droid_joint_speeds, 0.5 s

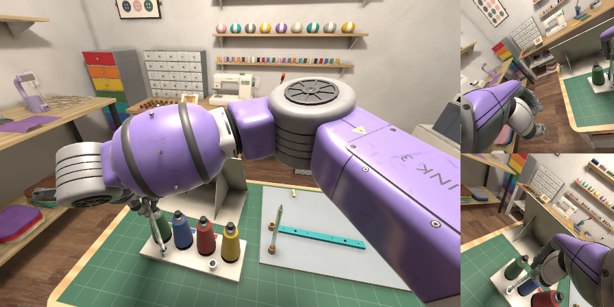R joints 125 -1 -102 93 62 -88 107, 501 117 213, 2 -2 -100, 98 -18 2, 2, tips 14 39 124, 23 56 125, 5 56 125, -10 43 55. L joints 124 101 -79 120 86 -73 20, 403 421 316, 0 0 -100, -100 0 0, 24, tips 15 -28 124, 24 -66 125, 6 -67 126, -10 -40 66. Torso joints 435. Base. Camera 172 -18 559, 83 -16 -54, -19 -98 0

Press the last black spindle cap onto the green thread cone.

[-0.04, 0.01, -0.04, 0.03, -0.07, 0.02, 0.06, 1.00, 0.000, 0.000, 0.000, 0.000, 0.000, 0.000, 0.000, 0.000, 0.000, 0.000, 0.000, 0.000, 0.00, 0.00, 0.00, 0.00, 0.00, 0.00, 0.00, 0.75, 0.000, 0.000, 0.000, 0.000, 0.000, 0.000, 0.000, 0.000, 0.000, 0.000, 0.000, 0.000, 0.001, 0.000, 0.000, 0.000]
